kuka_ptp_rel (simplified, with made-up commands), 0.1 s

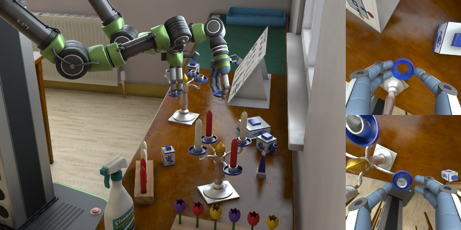R joints -38 36 72 40 -102 104, 508 199 905, 1 -1 -100, 57 -82 1, 46, tips 0 -32 145, 12 32 147, -12 31 147. L joints 22 23 82 35 -87 117, 617 371 836, 0 1 -100, 71 -70 -1, 43, tips 0 30 145, 12 -29 146, -12 -30 146. Torso joints 597. Base. Camera 1174 -1132 1578, -40 79 -47, 89 45 0

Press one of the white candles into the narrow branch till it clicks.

R: PTP_REL {A1 1.48, A2 -1.06, A3 3.56, A4 0.03, A5 -1.07, A6 2.89}
R: GRIP(29.6)
R: SET_thumb({thumb_x 0.0, thumb_y -3.0, thumb_z 0.0})
R: SET_index({index_x 0.0, index_y 3.5, index_z 0.1})
R: SET_middle({middle_x 0.0, middle_y 3.3, middle_z 0.0})
L: PTP_REL {A1 0.85, A2 -0.41, A3 4.26, A4 -0.54, A5 -2.50, A6 3.31}
L: GRIP(28.1)
